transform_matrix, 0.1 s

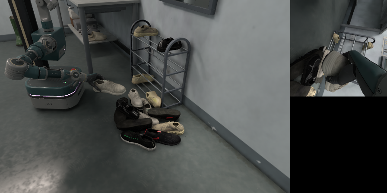R 463 -243 302, 83 -8 -55, 6 100 -6, 67, tips 32 8 125, 22 97 127, 2 84 127, -13 78 123, -28 69 109. Base. Camera 790 -1461 1057, -1 82 -57, 100 2 2
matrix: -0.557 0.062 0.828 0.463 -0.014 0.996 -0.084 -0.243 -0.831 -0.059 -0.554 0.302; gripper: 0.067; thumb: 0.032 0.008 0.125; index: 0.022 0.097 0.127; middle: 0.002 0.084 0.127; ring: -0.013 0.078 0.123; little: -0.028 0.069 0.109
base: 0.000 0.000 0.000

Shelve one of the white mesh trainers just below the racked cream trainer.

matrix: -0.553 0.061 0.831 0.463 -0.015 0.996 -0.083 -0.244 -0.833 -0.058 -0.550 0.302; gripper: 0.052; thumb: 0.021 0.043 0.121; middle: 0.004 0.070 0.126; ring: -0.012 0.065 0.120; little: -0.025 0.061 0.108
base: 0.001 -0.001 0.005
